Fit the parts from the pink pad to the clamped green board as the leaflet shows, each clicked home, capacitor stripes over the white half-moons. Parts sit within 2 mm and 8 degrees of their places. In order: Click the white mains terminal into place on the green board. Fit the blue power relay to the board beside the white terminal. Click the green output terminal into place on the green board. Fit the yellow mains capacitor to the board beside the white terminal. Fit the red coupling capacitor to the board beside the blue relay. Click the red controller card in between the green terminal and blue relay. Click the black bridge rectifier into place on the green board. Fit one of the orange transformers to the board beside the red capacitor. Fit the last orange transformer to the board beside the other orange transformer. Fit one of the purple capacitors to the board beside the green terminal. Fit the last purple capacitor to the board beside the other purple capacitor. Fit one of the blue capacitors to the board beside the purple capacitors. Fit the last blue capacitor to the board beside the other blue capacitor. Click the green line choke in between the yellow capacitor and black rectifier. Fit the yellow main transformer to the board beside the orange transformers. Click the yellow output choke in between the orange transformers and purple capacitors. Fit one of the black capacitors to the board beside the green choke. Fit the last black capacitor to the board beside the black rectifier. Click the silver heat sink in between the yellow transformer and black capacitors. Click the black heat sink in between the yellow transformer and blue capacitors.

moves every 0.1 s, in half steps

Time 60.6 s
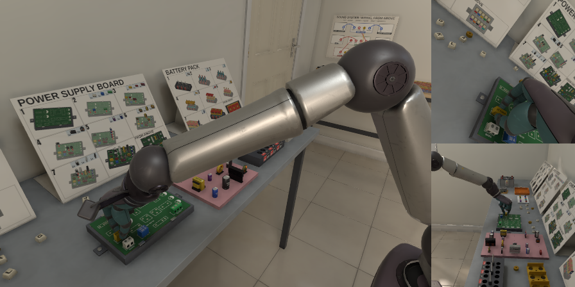C527 R450604355496600501423496563000t516537624i516557625m506545563r490543556l478542551e555516343

R504516500
R506518502
R506520502
hold
hold
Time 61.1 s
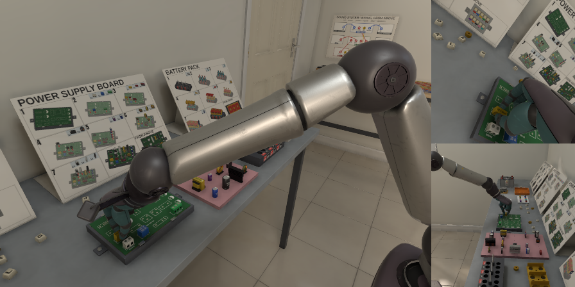C527 R450605355496600502423496564000t516537624i516557625m506545562r490543556l478542551e555516342

hold
hold
R504506502t502514495i503486495
R502496504t500499500i500499500
R505480510t500498500i500502500
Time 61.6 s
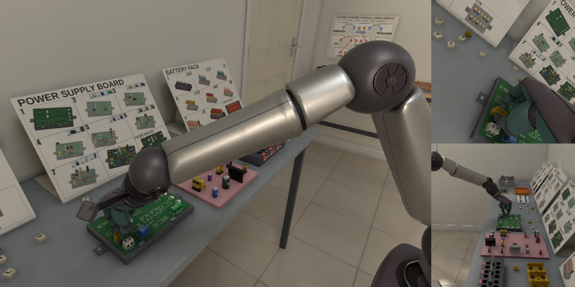C527 R450604355497600502423496564002t516535624i516558625m506545562r490543556l478542551e555516342

R507464522t500499500i499500500
R518454557t500499500i500502500
R526456593t499499500i499503500
R534470622500498500500t499498500m500500502r500499501l500499501
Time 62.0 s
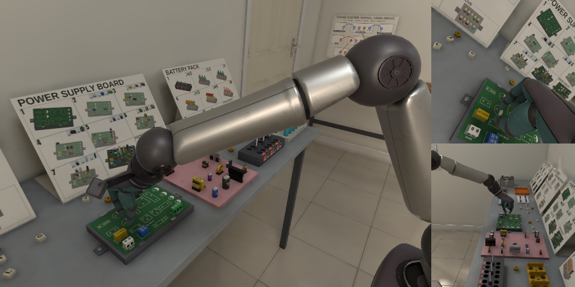C527 R452599365497600502424497564005t515533624i516561625m506545562r490543556l478542551e559514345

R539482636t499497500i499503500r500499502l500500503
R539488642498498498500m500499507r500498506l501498505
R541492644m500499504r500499504l500499503e529508572
R539496644500498498500m500499507r500499506l501498503e527514574
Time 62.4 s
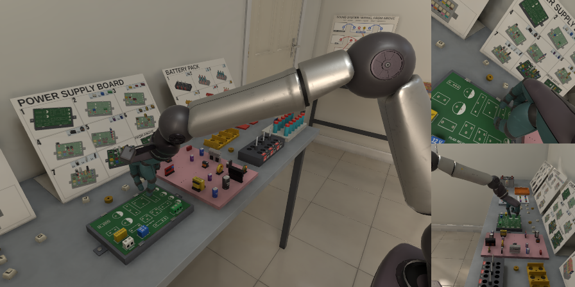C527 R458597387498600501423498564008t515530624i515564625m507544568r490541561l478540555e563514354

R541498644500498500500m500500505r500499505l501499503
R541498644500498500500m500500505r500499503l501499503
R541498646500498500500r500500502
R541498646500498500500l500500501
